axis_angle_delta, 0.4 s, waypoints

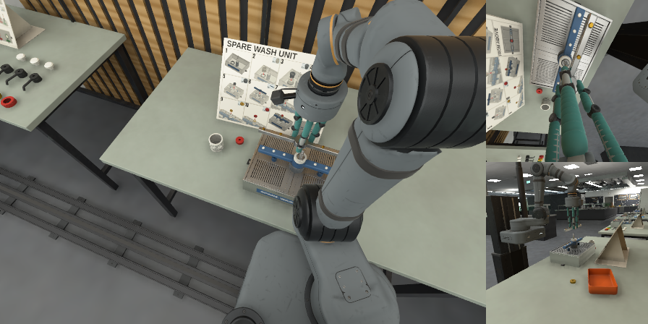R 407 170 1045, 0 0 -100, -51 -86 0, 38. Base. Camera 2 190 1580, 46 18 -87, 35 -94 0

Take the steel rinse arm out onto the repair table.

position: -3.1 8.5 -0.6; rotation: -0.93 0.32 0.17 0.3; gripper: 0.1
base: 0.0 0.0 0.0
